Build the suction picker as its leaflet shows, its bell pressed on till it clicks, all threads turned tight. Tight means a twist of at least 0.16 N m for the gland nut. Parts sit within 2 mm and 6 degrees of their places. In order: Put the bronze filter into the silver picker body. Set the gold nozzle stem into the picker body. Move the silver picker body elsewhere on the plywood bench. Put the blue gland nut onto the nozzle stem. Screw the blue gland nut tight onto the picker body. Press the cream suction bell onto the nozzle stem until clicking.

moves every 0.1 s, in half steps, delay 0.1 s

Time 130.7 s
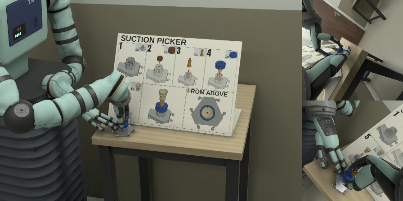C527 R468694604500600500523500597027t512520604i520559605m506559605e405652542 L445707616518597518407511535026t547413563i522379581m504371585e420677690

Ri498489497 Lm503515513
hold
hold
hold
Rt503518495i499490498m500491497
Rt501508498i499496499m500496499
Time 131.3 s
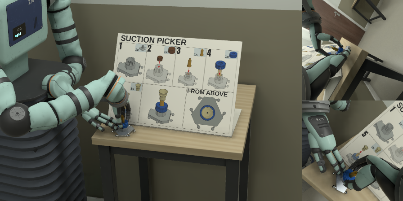C527 R468694604501600500530499595028t512519604i520560605m505560606e403653541 L445707616518597518407511535026t547413563i522379581m504371585e420677690

Rt500499500i500501500m500501500
Rt500499500i500501500m500501500
Rt500498500i500502500m500502500
Rt500498500i500502500m500502500
Rt500496500i500504500m500504500
hold
Lm503515514
hold
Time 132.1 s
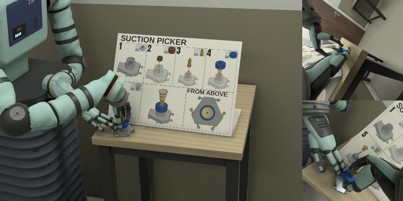C527 R468693604501600501530499595038t512514604i520564605m505565606e403653541 L445707616518597518407511535026t547413563i522379581m504371585e420677690

hold
hold
Li506529520m503515513
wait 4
Rt501500500
Li505529520
hold
hold
hold
Rt500502500i500499500m500498499
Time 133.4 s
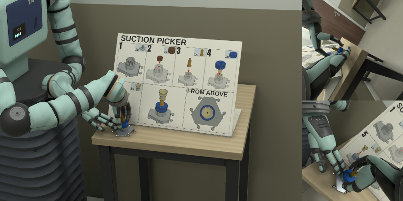C527 R468693604501600501530499595038t513514604i520565605m505565606e403653541 L445707616518597518407511535026t547413563i523379581m504371586e420677690

Rt500507500i499496500m500496499
Rt500504500i500495500m500495500
Rt500504500i500495500m500496500
Rt500501500i500495500m500496500
Rt500503499i500498499m500499499
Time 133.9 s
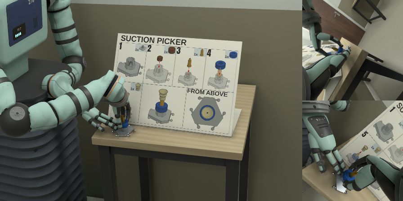C527 R468693604501600501530499595030t513518604i520561606m505561605e403653541 L445707616518597518407511535026t547413563i523379581m504371586e420677690

Rt501512498i499495499m500495499
Rt501520495i499491498m500492497
R502500498500510502500t502521494i499490498m500491497
R502500500500532502500t502521494i499488497m500489497
R502500500500548500500i498488497
R502500500500552500500t502518495i498489497m500490497
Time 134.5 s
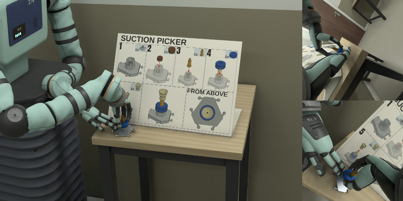C527 R468694604500600500545500589026t513520604i521559605m505560605e402654541 L445707616518597518407511535026t547413563i523379581m504371586e420677690

R502500498500554500500t502516496i498492498m500492497e469528512
R502500498500554500500t502515496
R502500498500544500500
R502500498500522500500
Rm499492498
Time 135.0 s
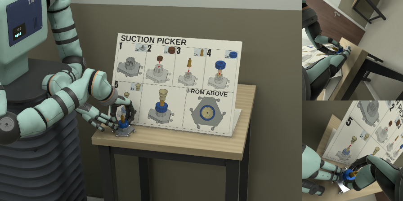C527 R468694604500600501580499560027t513520604i520559605m506560605e394660544 L445707616518597518407511535026t547413563i523379581m504371585e420677690

Rt502516496
Rt502518495i499490498m499491497 Lm502514514
Rt502520494i499489497m500490496
Rt502521493m500489496
Rt502519495m500491497 Lm502515514
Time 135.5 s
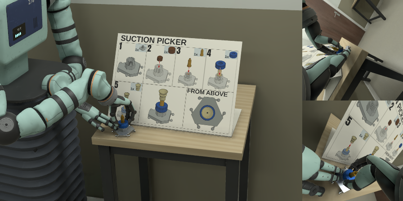C527 R468694604501600500580499560026t513520604i521559605m505559605e394661544 L445707616518597518407511535026t547413563i523379581m504371586e420677690

Rt501516496i498491498m500492498
Rt501514496i498492498m500493498
Rt500508498i499495499m500496499 Lm502514513
Rt500501500i500499500m500499500
Rt500499500i501501500m500501500 Lm502514512
Rt500499500i500502500m500502500
Rt500499500i500502500m500502500 Lm502513512
Rt500498500i500503500m500503500 Lm502515513
Rt500495500i500504500m500504500
Rt500496500m500503500
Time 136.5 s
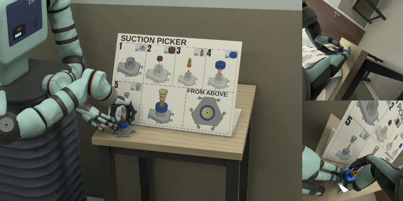C527 R468694604500600500580499560032t513517604i521562605m505562605e394661544 L445707616518597518407511535026t547413563i523379581m504371585e420677690

Ri499502500
hold
hold
hold
hold
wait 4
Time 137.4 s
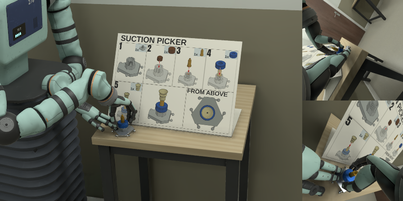C527 R468694604500600500580499560039t513514604i520565605m505565605e394661544 L445707616518597518407511535026t547413563i523379581m504371585e420677690

Lm502514513
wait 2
R502500502500454500500
R502500500498408500500e550450471
R504500496500394502500 Li504529520
R504498498502392502500e570456508
R504498500502392502500
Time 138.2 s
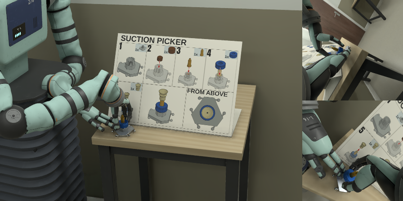C527 R468694604500600499537500593039t513514604i520565605m505565605e403652540 L445707616518597518407511535026t547413563i523379581m503371585e420677690

R504496500502398500500
R504496500500436500500
R504498500500478502500
Li505529520
R500500498i501499500 Lm502515513
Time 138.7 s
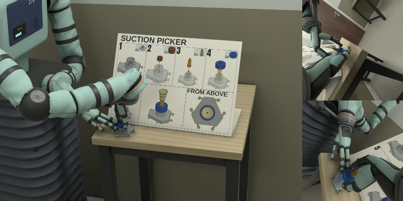C527 R468693604500600501469499595039t513514604i520566605m505565605e417645546 L445707616518597518407511536026t547413563i522379581m504371585e420677690

Rt500502500i501497500m500498500
Rt500505500i500498500
Rt500502500m500498500
Rt499505500i500493500m500495500
Rt499504500i500495500m500495500
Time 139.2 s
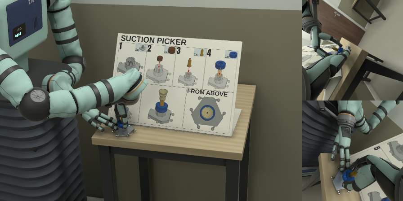C527 R468693604500600501469499595035t513516604i520564605m505564605e417645546 L445707616519597518407511536025t547413563i522379581m504371586e420677690

Ri501495500m500495500
Rt500501500i500499500m500499500
Rt501508498i500495499m500496498 Lm502514513
Rt502517496i499492498m500492497
Rt502522493i499489497m500489496
R502500500500504500500t502520494
R502500500500524500500t502521493i498489497m500488496
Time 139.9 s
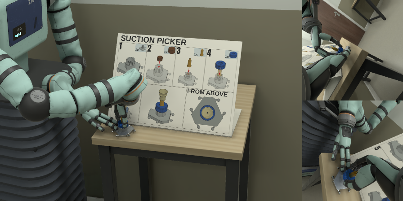C527 R468694604500600501469500595026t513520604i521559605m505560605e417645546 L445707616518597518407511535026t547413563i522379581m503371585e420677690

R502498500500544500500t502520494
R502500500500552500500
R502500500500554500500
R502498500500554500500e461522484 Lm503515513
R502498500502550500500
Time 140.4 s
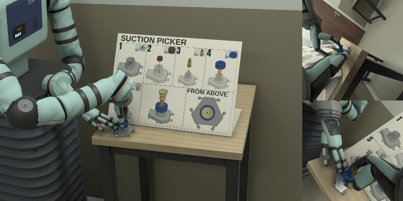C527 R468694604500600500512500599026t512520604i520559605m506560605e409648541 L445707616518597518407511535026t547413563i522379581m503371585e420677690

R502500500502530500500
R502500500500510500500t504521493
hold
hold
R504498498
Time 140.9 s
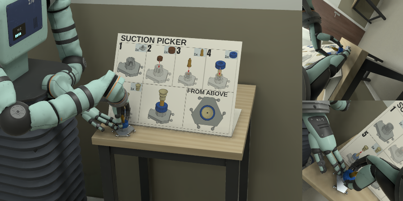C527 R468694604500600500530500595026t512520604i520559605m506560605e404651540 L445707616518597518407511535026t547413563i522379581m504371585e420677690

hold
hold
Lm503514514
Rt503516496i499492498m499491497
Rt501505499i499497499m500497499
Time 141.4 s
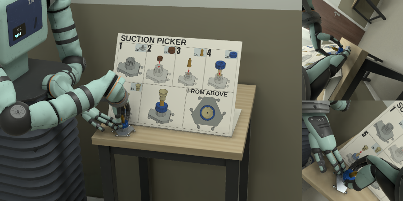C527 R468694604500600500530500595026t512520604i520559605m506560605e404651540 L445707616518597518407511535026t547413563i522379581m504371585e420677690

Rt500499500i500501500m500501500 Lm503517515
Rt500499500i500501500 Lm503518516
Rt500498500i500502500m500502500 Lm503518515
R502500500t500498500i500502500m500502500 Lm503517514
Rt500495500i500505500m500505500 Lm503516514
Ri499504500m500503500 Lm503514512
Rt500497500i499502500
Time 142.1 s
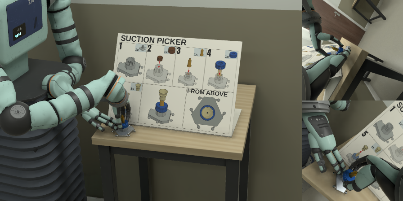C527 R468694604500600500530500595034t512516604i521563605m506563605e404651540 L445707616518597518407511535026t547413563i522379581m504371586e420677690

hold
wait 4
Lm503515513
Rt500503500m500499500
Rt501508499i500497500m500496499
Rt500505500i500496500m500495500
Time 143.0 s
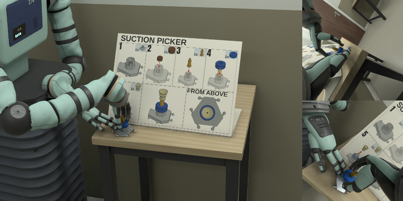C527 R468694604500600500530500595038t512514604i520565605m506565605e404651540 L445707616518597518407511535026t547413563i522379581m504371585e420677690

Rt500504500i500490500m500490500
Rt500498500i500496500m500496500
Rt500502500i500499500m500499500 Lm503515514
Rt501513498i499497499m499496498 Li506529520
Rt502522494i499492498m499492497
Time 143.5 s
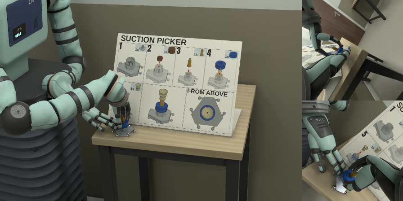C527 R468694604500600500530500595030t513517604i520560605m506560606e404651540 L445707616518597518407511535026t547413563i523379581m504371585e420677690

R502500500500508500500t502524493i499490497m499490496
R502500500500524500500t502524492i499487497m500488496
R502498500500536500500
R502498500500538500500t504523492m500488496
R502500500500538500500
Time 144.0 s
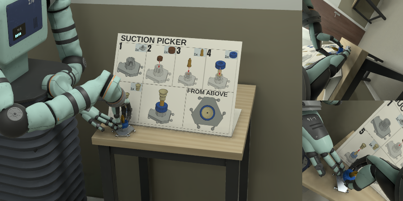C527 R468694604500600500545500589026t510521604i521559605m506560605e401653539 L445707616518597518407511535026t547413563i523379581m504371586e420677690

R502500500500538500500
R504498500500530500500t507523492
Lm502515513
R504500500500504500500 Li505528520
hold
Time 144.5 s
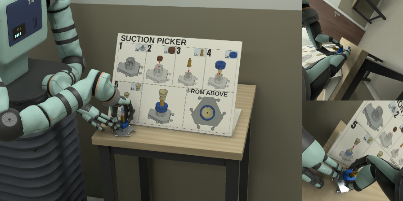C527 R468694604501600500568500573026t510520604i521559605m506560605e398656540 L445707616518597518407511535026t547413563i523379581m504371585e420677690

Rt508524492
hold
Li505529520
hold
Lm502516514
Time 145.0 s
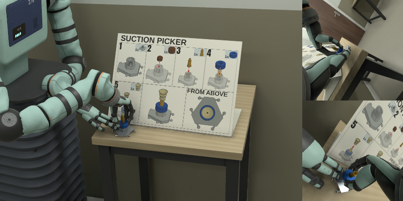C527 R468694604501600500568499573026t511520604i521558605m506559605e397656540 L445707616518597518407511535026t547413563i523379581m504371585e420677690

Rt509524492
Rt505514497i498494499m499493498
Rt500501500i500499500m500499500
Rt499499500i500501500m500501500
Rt500499500i500502500m500502500
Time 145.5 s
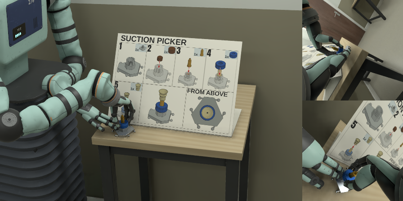C527 R468694604501600500568499573028t511519604i521559605m506560605e397656540 L445707616518597518407511535026t547413563i522379581m504371585e420677690

Rt500499500i500502500m500502500
Rt501498500i500503500m500503500
Rt501494500i500505500m500505500
Rt502495500i499504500m500503500
Rt502497500
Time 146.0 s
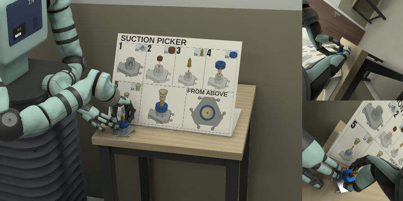C527 R468694604501600500569499573037t511515604i521564605m506564605e397656540 L445707616518597518407511535026t547413563i522379581m504371585e420677690

Rt501500500 Lm502516514
Rm499500500
hold
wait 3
R502500500500460502500e520482493
R500500500500420502500
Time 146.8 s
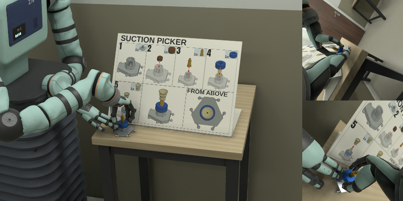C527 R468694604501600500569499573039t512513604i520565605m505565605e397656540 L445707616518597518407511535026t547413563i522379581m504371585e420677690

R504498498500410500500 Lm503516515
R504498498500414500500e553470517
R504496500502446502500
R504496502502482502500 Lm503515514
hold
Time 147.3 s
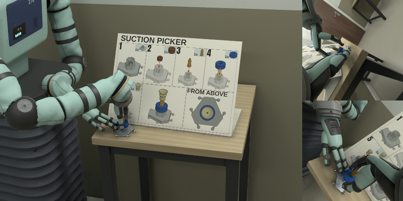C527 R468694604500600500505500600039t512513604i520565605m505565605e409648541 L445707616518597518407511535026t547413563i523379581m504371586e420677690

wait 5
Rt501505499i500497499m500497499 Lm503516514
Rt500503500i500497500m500497500
Rt500508500i500492500m500492500 Lm503516513
Rt500505500m500494500 Lm503515513
Rt501510498i500496499m500496498 Lm503516513
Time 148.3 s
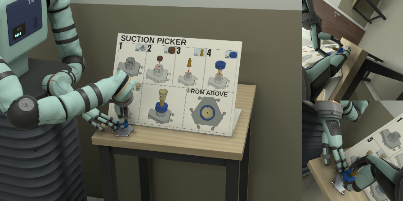C527 R468694604500600500504500600032t513517604i520562605m505562605e410648542 L445707616518597518407511535026t547413563i523379581m504371586e420677690

Rt502519495i499492498m500492497
Rt503527490i498488496m500488495
R502498500500504500500t503526491 Lm503517514
R502498500500518500500t503526491i498486496m500486495
R502498500500532500500
R502498500500538500500t504522493i499488497m499488496 Lm503517514
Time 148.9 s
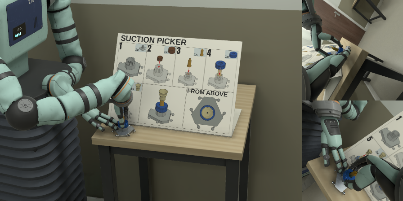C527 R468694604500600500510500599026t512521604i520560605m505560605e408648541 L445707616518597518407511535025t547413563i522379581m504372586e420677690

R502498500500538500500t505520494i499490498m499490497
R502498500500538500500t507523493i498489497m499488496 Li506528520
R502500500502536500500t508525491i498488497m499487495
R502498500502520500500t508527491i497487497m499486495
R502498500500506500500 Lm503517515
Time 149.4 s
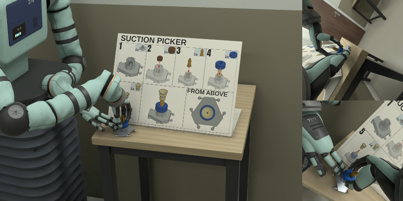C527 R468694604500600500544500590026t509521604i521559605m505560605e402651538 L445707616518597518407511535025t547413563i523379581m504372586e420677690

Rt510527490
hold
Lm503516515
hold
hold
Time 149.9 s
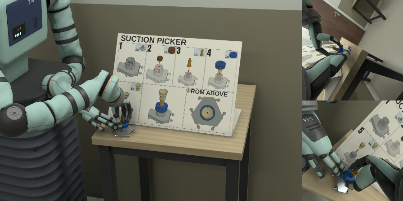C527 R468694604500600500546500589026t509520604i520558605m505559605e402651538 L445707616518597518407511535026t547413563i523379581m504371585e420677690

Rt508520494i498491497m500491497 Li505529520m503515514
Rt502506499i500497499m500497499
Rt500499500i500501500m500501500
Rt500499500i500502500m500502500
Rt500499500i500502500m500502500 Li505530520m502515514
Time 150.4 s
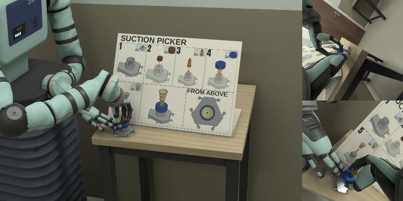C527 R468694604500600500546500589028t509519604i521559605m505560605e402651538 L445707616518597518407511535026t547413563i522379581m504371585e420677690

Rt500499500i500503500m500503500
R502500500t501494500i500506500m500506500
Rt503494500i500504500m500504500 Lm502516513
Rt504496500m500502500
Rt503499500
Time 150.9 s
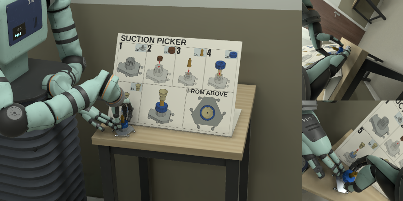C527 R468694604500600500547500588038t509514604i520565605m505566605e402651538 L445707616518597518407511535026t547413563i522379581m504371586e420677690

Rt502501500 Lm502516513
Lm502517514
Lm502516513
Li506529520
Lm502516514
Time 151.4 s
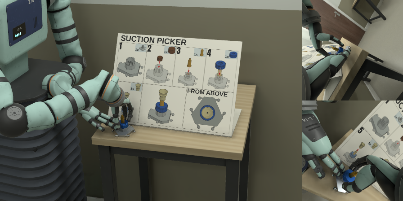C527 R468694604500600500547500588039t512513604i520565605m505566605e402651538 L445707616518597518407511535025t547413563i522380581m504372586e420677690

hold
hold
hold
Lm502517515
Rt500501500i499499500
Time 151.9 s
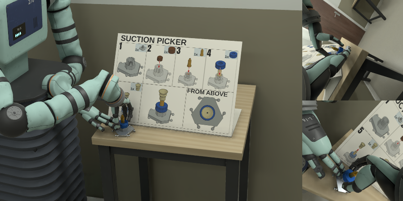C527 R468694604500600500547500588039t513513604i520565605m505566605e402651538 L445707616518597518407511535025t547413563i523379581m504371586e420677690

R502502500t501508499i499496499m500496499
Rt500504500i500496500m500496500
Rt500508500i500491500m500491500
Rt500501500i500499500m500499500 Lm503516514
Rt501511498i499496499m500496499
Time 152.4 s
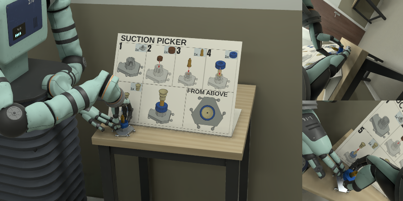C527 R468694604500600500547500588030t513518604i520561605m505562605e402652538 L445707616518597518407511535025t547413563i523379581m503371586e420677690

Rt502521494i499492498m500492497
Rt503526491i499488497m500489496
R504498500500508500500m500489496
R504498500500524500500t503526491i498486497m500486496
R502498500500534500500
R502498500500538500500
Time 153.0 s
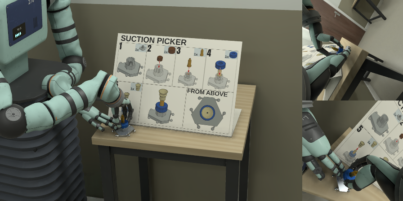C527 R468694604500600500554500584026t512521604i521559605m505560605e401653538 L445707616518597518407511535025t547413563i523379581m504371586e420677690

R504498500500538500500m499487495 Li505529520
R504498498500538500500e481526517
R504498498498532500500t508527490
R506498498498518500500
hold
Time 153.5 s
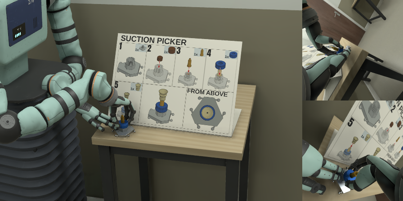C527 R468694604501600500579499562025t508521604i521557605m505560605e395658541 L445707616518597518407511535026t547413563i523379581m504371585e420677690

hold
Rt510527490
hold
Rt511527490
hold
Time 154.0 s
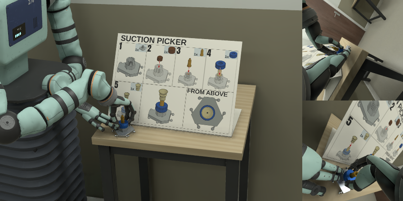C527 R468694604501600500580499560025t509521604i521557605m505560605e395659542 L445707616518597518407511535026t547413563i522379581m504371585e420677690

hold
Lm502517515
R502500500500500500500t511528489i497488496m500488496
hold
hold
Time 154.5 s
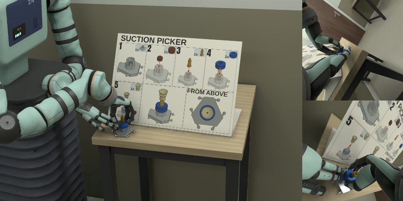C527 R468694604501600500580499560025t510521604i521557605m505560605e395659542 L445707616518597518407511535026t547413563i522379581m504371585e420677690

hold
R502500500500500500500
hold
Li506529520
Lm501517515
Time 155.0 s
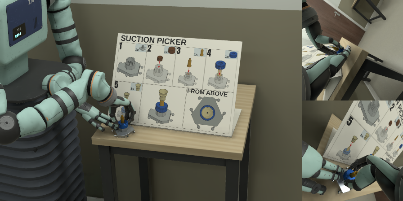C527 R468694604501600500580499561025t512521604i521558605m505560605e395659541 L445707616518597518407511535026t547413563i522379581m504371585e420677690

Rt507521493i498490497m500490497
Rt502507498i499497499m500497499
Rt500499500i500501500m500501500
Rt500499500
Rt501499500i500502500m500502500 Lm501518515
Rt501499500i500502500m500502500
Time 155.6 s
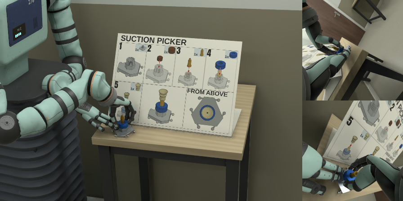C527 R468694604501600500580499560029t511518604i521559605m505561605e395659542 L445707616518597518407511535026t547413563i522379581m504371585e420677690

Rt501494500i500506500m500506500
Rt501493500i499507500
Rt501495500i499504500m500503500
Rt500499500i499501500m500499500
Lm502517515
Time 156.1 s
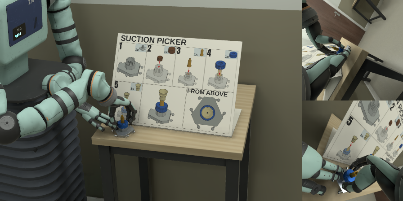C527 R468694604501600500580499560041t513512604i520566605m505567605e395659542 L445707616518597518407511535025t547413563i522379581m503371586e420677690

hold
hold
hold
R504498498t500502500i500499500m500499500
R504498498500502502500t501509499i500496500m500496499
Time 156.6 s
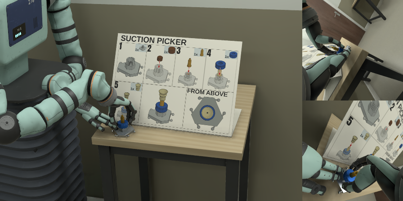C527 R468694604501600500580499560039t513513604i520566605m505565605e395659542 L445707616518597518407511535026t547413563i522379581m503371586e420677690

Rt500505500i500495500m500495500
Rt500509500i500491500m500491500
Rt500502500i500499500m500499500
R502500498t501513497i499495499m500495498
Rt502523493i499490497m500491496
